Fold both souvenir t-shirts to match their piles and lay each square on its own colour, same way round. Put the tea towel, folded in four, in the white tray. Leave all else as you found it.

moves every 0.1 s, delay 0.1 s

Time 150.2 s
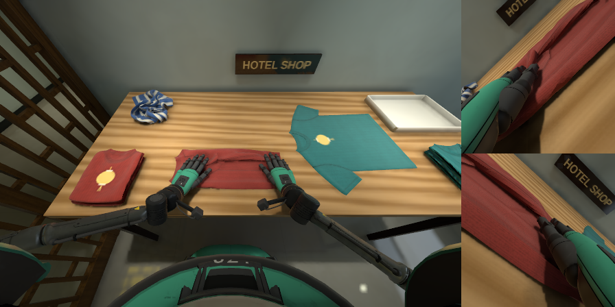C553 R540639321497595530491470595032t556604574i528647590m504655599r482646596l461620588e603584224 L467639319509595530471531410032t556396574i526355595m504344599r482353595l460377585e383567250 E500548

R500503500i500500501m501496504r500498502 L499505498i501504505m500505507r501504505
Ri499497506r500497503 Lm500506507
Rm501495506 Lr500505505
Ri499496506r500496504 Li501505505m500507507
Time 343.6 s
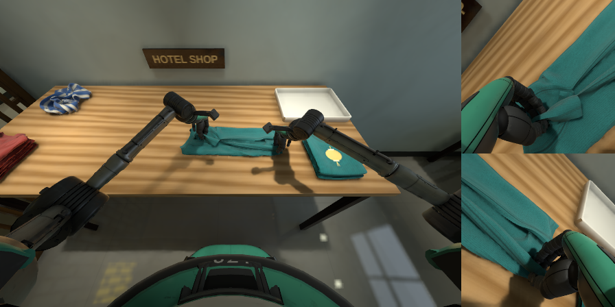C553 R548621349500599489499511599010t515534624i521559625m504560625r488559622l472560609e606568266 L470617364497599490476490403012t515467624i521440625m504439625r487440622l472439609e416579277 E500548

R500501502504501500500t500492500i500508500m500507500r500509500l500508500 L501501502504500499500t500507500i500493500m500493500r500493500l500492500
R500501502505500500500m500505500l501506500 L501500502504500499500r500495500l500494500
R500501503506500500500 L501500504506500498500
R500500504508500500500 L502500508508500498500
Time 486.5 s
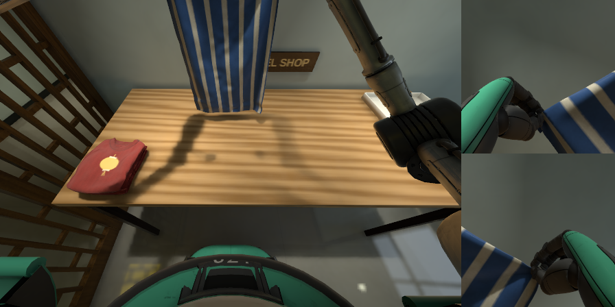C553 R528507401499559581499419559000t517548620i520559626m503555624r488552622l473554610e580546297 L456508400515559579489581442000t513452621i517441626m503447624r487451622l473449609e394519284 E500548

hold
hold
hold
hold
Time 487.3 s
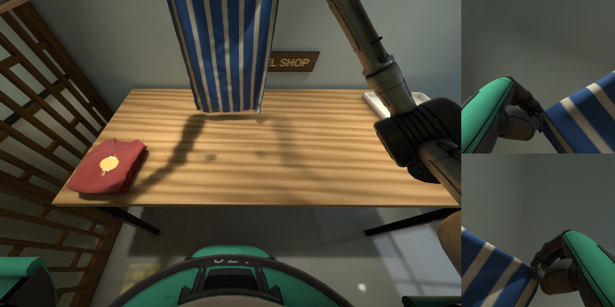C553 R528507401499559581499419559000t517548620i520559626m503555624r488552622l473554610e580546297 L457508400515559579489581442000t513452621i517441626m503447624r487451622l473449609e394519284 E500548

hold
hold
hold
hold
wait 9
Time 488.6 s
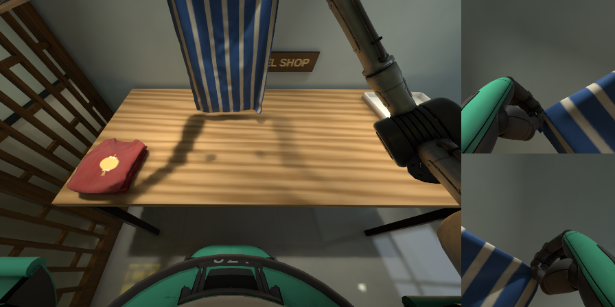C553 R528507401499559581499419559000t517548620i520559626m503555624r488552622l473554610e580546297 L457508400515559579489581442000t513452621i517441626m503447624r487451622l473449609e394519284 E500548

R500506499 L500506499
R500513499499500500500 L500514499
R501522497498500500500 L500522498498500500500
R501526494497501500500 L499527497497500500500
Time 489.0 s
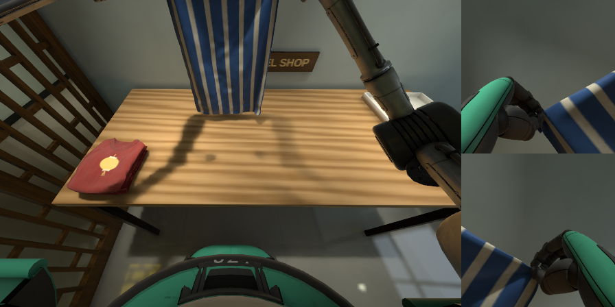C553 R528512400499560580499420560000t517548620i520559626m503555624r488552622l473554610e581549296 L457513400515559579489580442000t513452621i517441626m503447624r487451622l473449609e393521283 E500548

R501527489496501500500 L499527491496500501500
R500523483494500500500 L500523484494500501500
R500518477493500500500 L501518477493501501500
R500514473492500500500e512504493 L500514474493501502500e488495486
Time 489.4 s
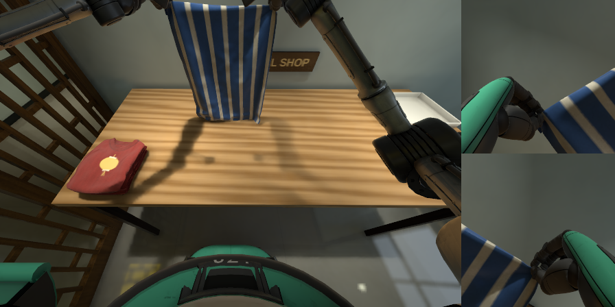C553 R528523393499566575499425566000t517548620i520559626m503555624r488552622l473554610e584555293 L457524394515566574488575436000t513452621i517441626m503447624r487451622l473449609e389524280 E500548

R500511472492500500500e512501493 L500511472492500502500e489493486
R500509472492500500500 L500509471491500502500e490495487
R500508471491500500500 L501508471491500502500e490494486
R500509471490500499500 L500509471491500502500
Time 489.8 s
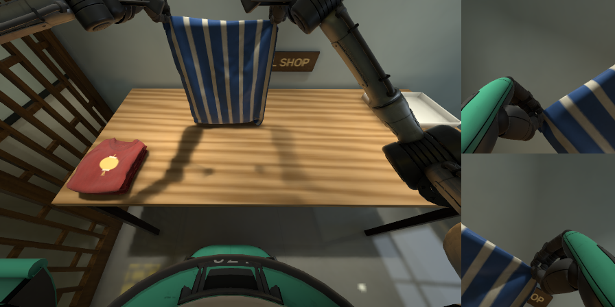C553 R528528381499574567499433574000t517548620i520559626m503555624r488552622l473554610e589555290 L456528381513574566486567427000t513452621i517441626m503447624r487451622l473449609e385522274 E500548

R500504470491500499500 L500505471491500502500
R500508470490500500500 L500508470491500502500
R500508471491500500500 L501508471491501502500
R500509472491500500500 L501510472491501502500
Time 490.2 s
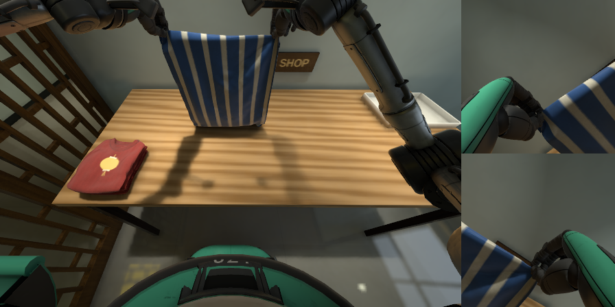C553 R528532368499582557499443582000t517548620i520559626m503555624r488552622l473554610e591556289 L456532369511582556484557419000t513452621i517441626m503447624r487451622l473449609e381521269 E500548

R500509472490500499500 L500510472491500502500
R500509472490500499500 L500510472490500502500
R500510472490500500500e504499498 L500510472490500502500
R500511472490500500500 L501511472490500502500
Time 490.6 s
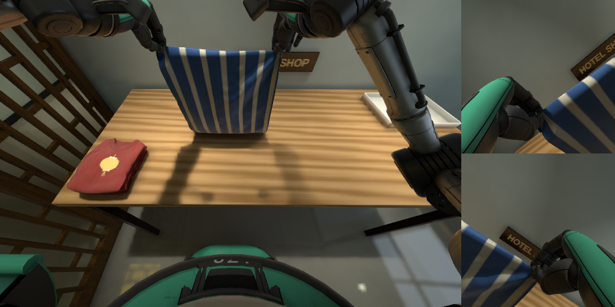C553 R528536356499589546499454589000t517548620i520559626m503555624r488552622l473554610e593557287 L456537356509589545483545413000t513452621i517441626m503447624r487451622l473449609e379521264 E500548

R501512473490500500500 L501512473491500502500
R500513473490500500500 L501513473491500502500
R500514474490500499500 L500514474490500502500e497498491
R500514474491500499500 L500515475491500501500e498497492
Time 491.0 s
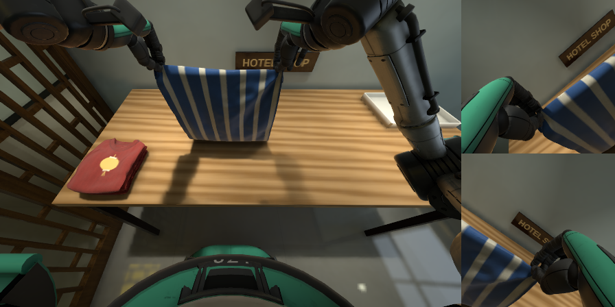C553 R528542344499594533499467594000t517549620i520560626m503555624r488552622l473554610e593558286 L456543344506594532482533407000t513452621i517441626m503447624r487451622l473449609e377521260 E500548

R500515475491500500500e509496496 L500516475491500501500
R500517476491500500500e516487494 L501517475491501502500
R500519477491500499500e518484493 L501519477491501502500m502507497
R500521478491499500500e517486492 L500522479491500502500
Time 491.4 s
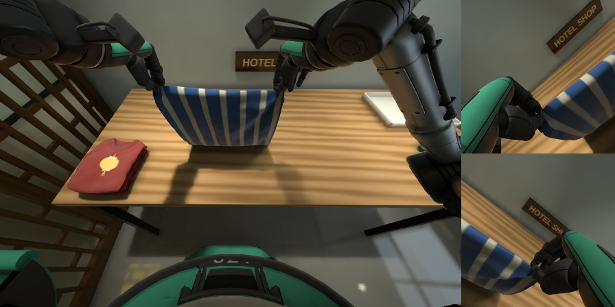C553 R528550333500598521499479598000t517549620i520560626m503555624r488552622l473554610e599555284 L456551333504598521481521404000t513452621i517441626m503447624r487451622l473449609e376521257 E500548

R500522481491499500500e517487491 L500524482492500502500
R500525484492500500500e512493491 L500525484492500502500
R500526487493500500500e508502491 L500526487493500501500
R500529489493500500500e505508491 L500529489494500501500
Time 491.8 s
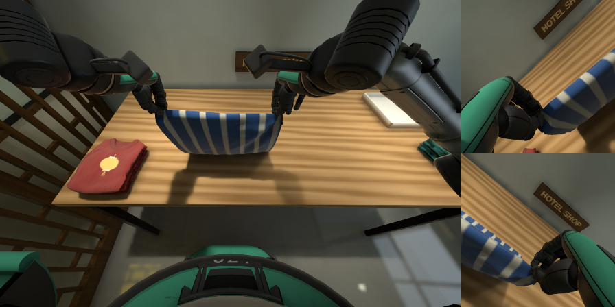C553 R528561325500600510499490600000t517549620i520560626m503555624r488552622l473554610e604552280 L456562326502600509481510402000t514452621i517441626m504447625r487451622l473449609e375523256 E500548

R500530492495500500500 L500530493495500501500
R500529496497500500500 L501529496496500501500
R500524498498500500500 L501524498
R500517499 L500518499499500500500
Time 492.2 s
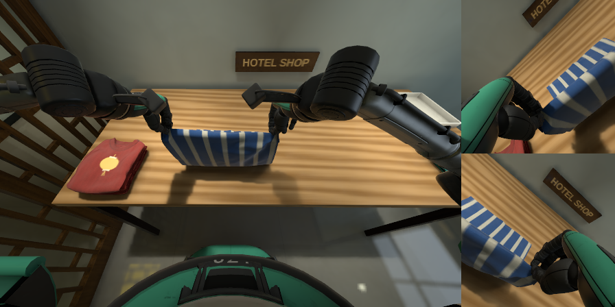C553 R528573323500600504498496600000t517549620i520560626m503555624r488552622l473554610e606556276 L456573323501600504481504402000t514452621i517441626m504447625r487451622l473449609e375526257 E500548

R500509500499500500500 L500509500
hold
hold
hold
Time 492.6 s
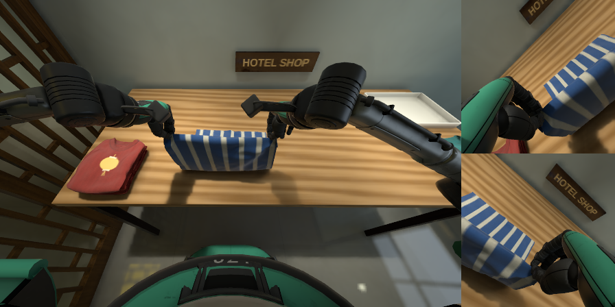C553 R528575323500600503498497600000t517549620i520560626m503555624r488552622l473554610e606557275 L457576323501600503480504402000t514452621i517441626m504447625r487451622l473449609e375526257 E500548

hold
hold
hold
R501502503 L500502504
R501506508501501500500 L501506510
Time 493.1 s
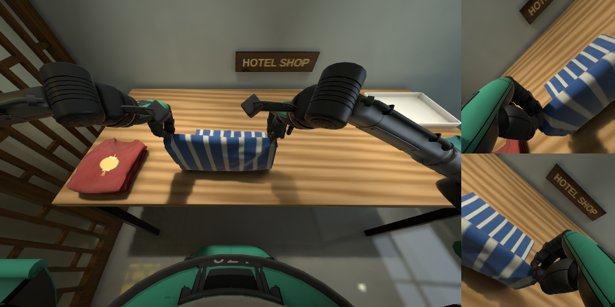C553 R528575323500600503498497600000t517549620i520560626m503555624r488552622l473554610e606557275 L457576324501600504480504402000t514452621i517441626m504447625r487451622l473449609e375526257 E500548

R502510514501502500500 L502510517501500500500
R502513517501502500500 L503512522501501500500
R503514519 L503513524501501500500
R503514519501501500500 L503513524
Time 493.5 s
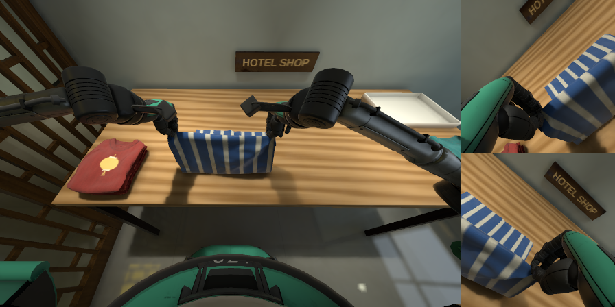C553 R529580329500600504501496600000t517549620i520560626m503555624r488552622l473554610e606559274 L457580331501600504480504402000t514452621i517441626m504447625r487451622l473449609e378528263 E500548

R503515518501502500500 L503513523
R503515518501502500500 L503514522501501499500
R502515518 L503515522
R502516518501501500500 L502516522e509502514
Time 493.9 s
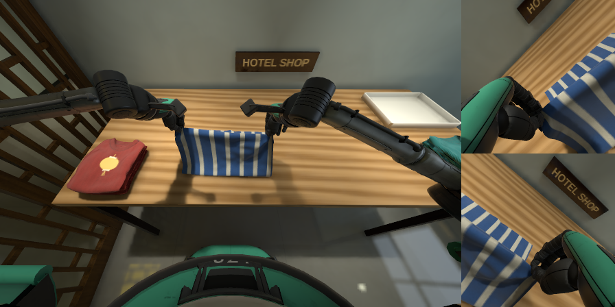C553 R530586337500600505503495600000t517549620i520560626m503555624r488552622l473554610e605561274 L459586341501600505479505402000t514452621i517441626m504447625r487451622l473449609e381529269 E500548

R502516518501502500500 L503516522
R502516517 L503515522501501500500
R502516517500501500500 L503516521
R502517517500501500500 L502516521
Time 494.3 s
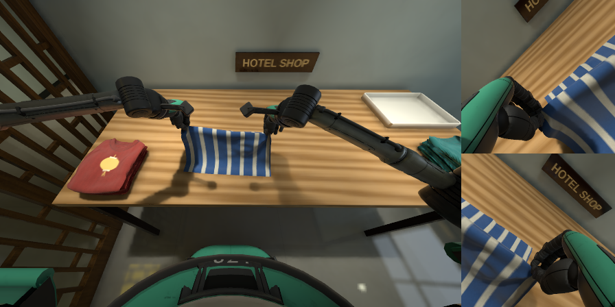C553 R531593345500600505505495600000t517549620i520560626m503555624r488552622l473554610e602563275 L460594351501600505478505403000t514452621i517441626m504447625r487451622l473449609e386531276 E500548

R502517518 L502516521
R502516518501501500500 L502517521500501500500
R503515518e495502505 L503516521
R503516518500501500500e495501505 L503516521e513504513
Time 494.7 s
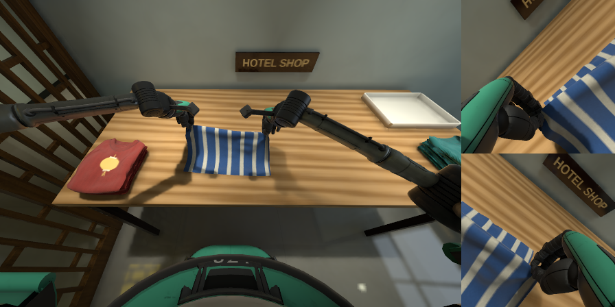C553 R532601353501600505506495600000t517549620i520560626m503555624r488552622l473554610e600565276 L461601360501600505477505403000t514452621i517441626m504447625r487451622l473449609e391534281 E500548

R502517518500501500500 L502516521
R502517518 L502516521501501500500
R503520517500501500500 L502520518
R502520515 L502520516
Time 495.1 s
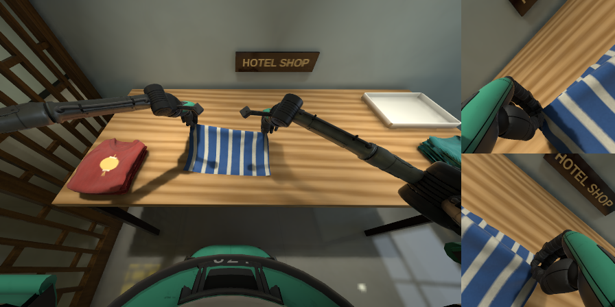C553 R533608361501600505507495600000t517549620i520560626m503555624r488552622l473554610e596566278 L462608369501600505476505403000t514452621i517441626m504447625r487451622l473449609e397537287 E500548

R501517512501501500500 L501516513501501500500
R501512508 L501512509
R501506504 L500506504
hold
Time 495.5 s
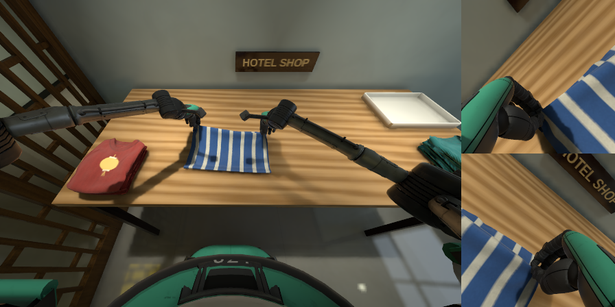C553 R534615365501600505508495600000t517549620i520560626m503555624r488552622l473554610e594568279 L462615374501600505475505403000t514452621i517441626m504447625r487451622l473449609e400540289 E500548

hold
hold
L500500500
hold
L501500500
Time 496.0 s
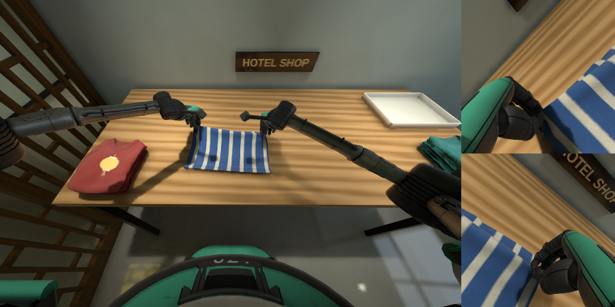C553 R534615365501600506508494600000t517549620i520560626m503555624r488552622l473554610e594568279 L462615374501600506475506403000t514452621i517441626m504447625r487451622l473449609e400540289 E500548

hold
hold
hold
R500499500503501500500 L500500500502500499500
R500499500506501500500 L500500501505500498500
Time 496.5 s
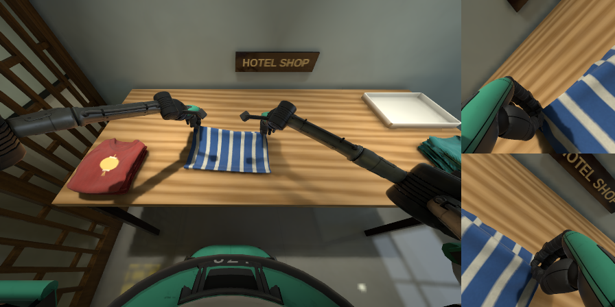C553 R534615365501600506508494599000t517549620i520560626m503555624r488552622l473554610e594568279 L463615374501600506475506403000t514452621i517441626m504447625r487451622l473449609e400540289 E500548

R499500500509500500500 L499500501509500498500
R500501501512500499500 L499500500512500497500
R500501501513500499500 L500501500513500496500
R500501501513500499500 L500501501513500496500e492514489
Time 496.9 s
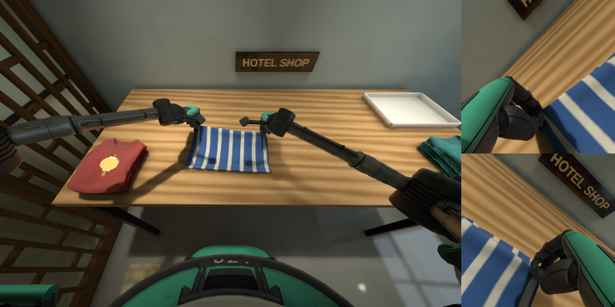C553 R534615366502598521508479597000t517549620i520560626m503555624r488552622l473554610e596570275 L462615375505598520475520405000t514452621i517441626m504447625r487451622l473449609e396545285 E500548

R499501501514500499500 L500501501513500497500
R500503501513500499500 L499503501513500497500
R500505501511501500500 L500506501510500497500
R500508501507500500500e500504496 L500510500507500498500
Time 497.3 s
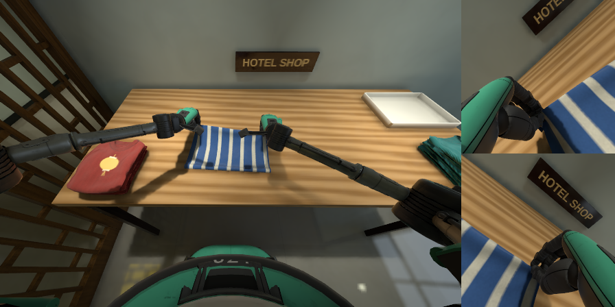C553 R534615368503592538508461592000t517549620i520560626m503555624r488552622l473554610e597574271 L463616376510592537477538411000t514452621i517441626m504447625r487451622l473449609e394552280 E500548

R500511499e499502499 L500512500503500499500
R500511499498500500500 L499513499498500500500
R500509498493500501500 L500510498493500502500
R500507497489500501500 L501506497489500503500
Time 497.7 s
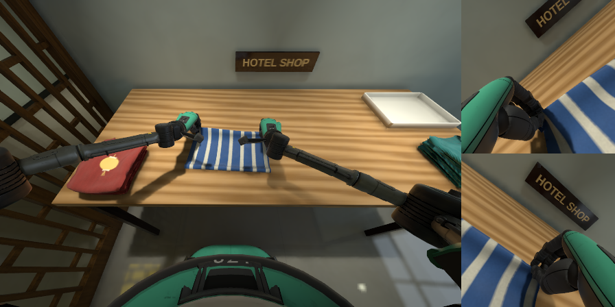C553 R534620367503592540508460591000t517549620i520560626m503555624r488552622l473554610e596574271 L463621376511592538477539411000t514452621i517441626m504447625r487451622l473449609e396554281 E500548

R500504497487500501500 L501503497488500503500
R499503496487500501500 L500502496487500503500
R499502497489500501500 L500502497489500503500e506482512
R499502498491500500500 L500501498492500502500
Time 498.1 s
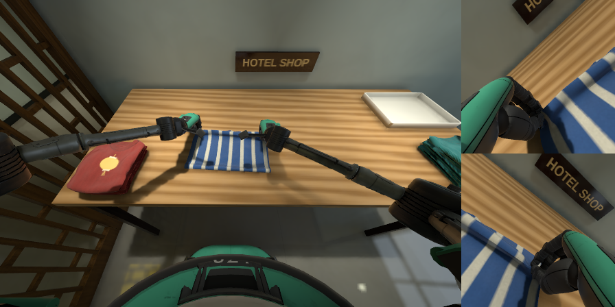C553 R534622365501597523509477597000t517549620i520560626m503555624r488552622l473554610e595572274 L463623374506597522476522406000t514452621i517441626m504447625r487451622l473449609e398547286 E500548

hold
hold
R501500499
L501499500500501501500
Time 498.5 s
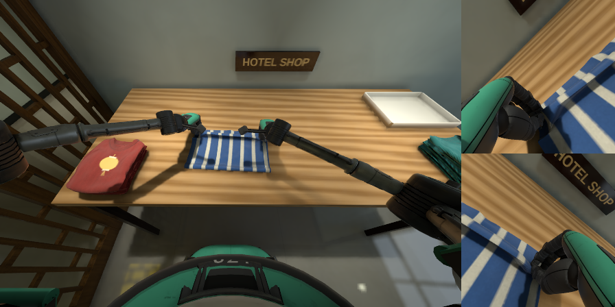C553 R533622365501598517509483598000t517549620i520560626m503555624r488552622l473554610e595572275 L462623373505598517476517405000t514452621i517441626m504447625r487451622l473449609e399545286 E500548

hold
R500500500
R500500500499500500500 L500500500499500500500
R500500501498500501500 L500500500497500500500
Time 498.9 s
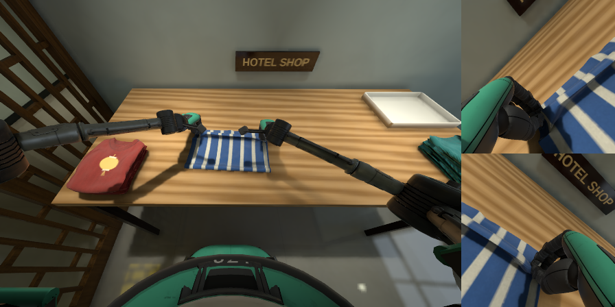C553 R534622365501598517509483598000t517549620i520560626m503555624r488552622l473554610e595572275 L462623373504599517475517405000t514452621i517441626m504447625r487451622l473449609e399545287 E500548

R500501502496499501500 L500501501495500501500
R500502504492499500500 L501502503493500502500
R500503505490500500500 L501502505492500502500
R500503505492500501500 L501502504492500502500
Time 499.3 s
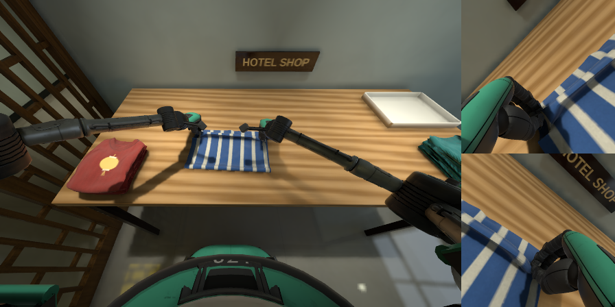C553 R534623366500600509508491599000t517549620i520560626m503555624r488552622l473554610e593571278 L463624374503600509475509404000t514452621i517441626m504447625r487451622l473449609e402542290 E500548

R501503503494500501500 L500501502494500502500
L500500501497500501500
Rm501494498
R500500500
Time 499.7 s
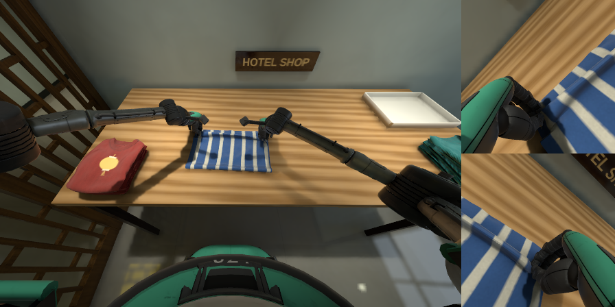C553 R534623366499600502508498600000t517549620i520560626m503555624r488552622l473554610e592570279 L462624374501600501475502403000t514452621i517441626m504447625r487451622l473449609e404541292 E500548

hold
hold
R501500501t500511495i500485494m501496498r500501500l499501500 L501500501t503487494i503517494m500504498r500498500l499498500
R501500503t499497501i500493498m500501500r499505500l499505500 L501500502t502500501i503509497m500499500r500494500l500495500
R500500504t498485504i500501499m500506501r500508500l498510500 L501500503t500513503i502500498m500494500r500493500l500493500
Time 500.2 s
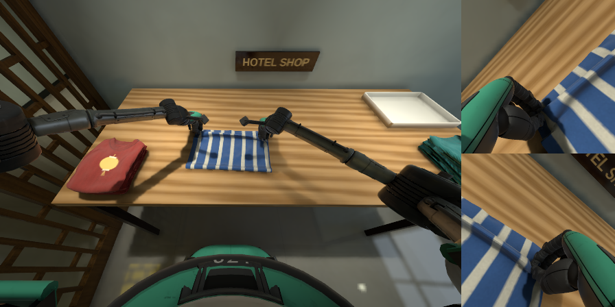C553 R534624367499600502508498600000t518549620i522560626m504555624r488554622l472555610e591570280 L463624375501600501475502403000t516452621i521441627m504446625r487449622l472447609e405541292 E500548

R500500504t497485504i499499499m500505501r500506500l500505500 L500499503t499512503i500502498m500497500r500494500
R500500503t498480504i500506500m500510501r500508500l501507500 L500499503t499517503i500496499m500492500r500492500l500494500
R500499503t499492501i500503500m500503500r500503500l501502500e499496503 L501499503t500507501i500497500m500497500r500495500l500495500
R500499503t500493500i500507500m500506500r500507500l501507500 L501500503t500507500i500493500m500493500r500492500l500491500
